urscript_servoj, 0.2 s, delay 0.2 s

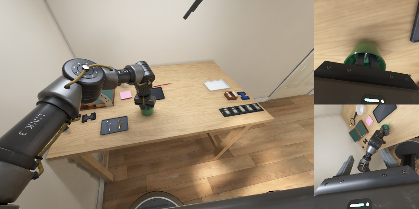R joints 145 22 -122 72 -46 61 9, 586 -122 531, 18 56 -81, -28 -75 -59, 80. L joints 93 -10 -119 53 -66 19 138, 606 0 19, 2 -2 -100, 32 95 -1, 13. Torso joints 707. Base. Camera 129 -10 583, 68 -8 -73, -12 -99 0
servoj([2.5261, 0.3779, -2.1289, 1.2551, -0.7967, 1.0562, 0.1593]) # right
rq_move(70) # right
servoj([1.6185, -0.1749, -2.0751, 0.9267, -1.1506, 0.3295, 2.4074]) # left
rq_move(226) # left
set_torso([0.707])
set_base([0.000, 0.000, 0.0000])

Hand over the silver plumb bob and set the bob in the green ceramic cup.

servoj([2.5270, 0.3779, -2.1286, 1.2555, -0.7971, 1.0563, 0.1597]) # right
servoj([1.6156, -0.1753, -2.0764, 0.9222, -1.1502, 0.3326, 2.4042]) # left
rq_move(202) # left
